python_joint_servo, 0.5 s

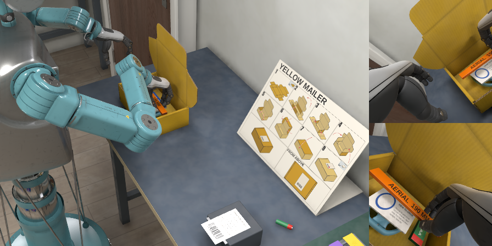R joints 57 16 -75 101 17 -91 73, 487 -21 79, 1 -3 -100, 100 0 1, 15, tips 16 29 124, 21 58 125, 4 58 125. L joints 36 53 -45 136 25 -84 63, 436 206 154, 10 -7 -99, -99 0 -10, 71, tips 15 -4 124, 22 -90 126, 4 -89 125. Torso joints 330. Base. Camera -108 -1278 1214, 36 66 -66, 87 -48 0
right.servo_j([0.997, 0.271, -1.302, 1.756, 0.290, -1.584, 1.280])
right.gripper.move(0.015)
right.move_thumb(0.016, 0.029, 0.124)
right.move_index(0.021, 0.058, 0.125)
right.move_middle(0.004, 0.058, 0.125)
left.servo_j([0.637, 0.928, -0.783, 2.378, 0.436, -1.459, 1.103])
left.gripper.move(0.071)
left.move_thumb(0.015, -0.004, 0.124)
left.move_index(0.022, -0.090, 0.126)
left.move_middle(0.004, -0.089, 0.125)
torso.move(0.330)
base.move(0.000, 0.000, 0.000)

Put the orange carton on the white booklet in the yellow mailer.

right.servo_j([0.959, 0.273, -1.322, 1.714, 0.248, -1.522, 1.289])
right.gripper.move(0.000)
right.move_thumb(0.017, 0.045, 0.119)
right.move_index(0.020, 0.047, 0.121)
right.move_middle(0.005, 0.053, 0.123)
left.servo_j([0.636, 0.929, -0.783, 2.378, 0.436, -1.458, 1.103])
left.gripper.move(0.070)
